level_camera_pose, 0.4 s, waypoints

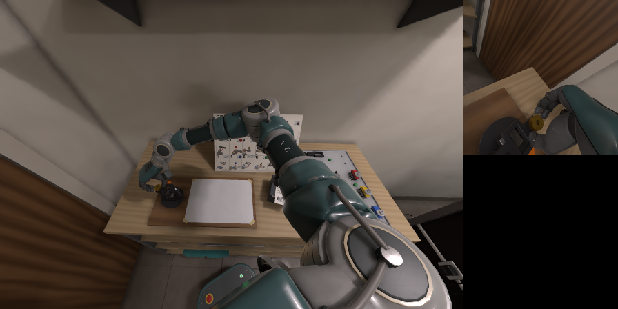R -307 575 309, 1 100 0, -94 1 -34, 30, tips 15 24 124, 24 69 125, 7 69 125, -10 40 66, -21 39 59. Base. Head -29 50. Camera 700, 0 77 64, 100 0 0
R423644327501600500406501466030t500500500i500500500m500500500r500500500l500500500 B500500500 E500500

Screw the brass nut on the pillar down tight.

R423644327500600500449501414030i500499500
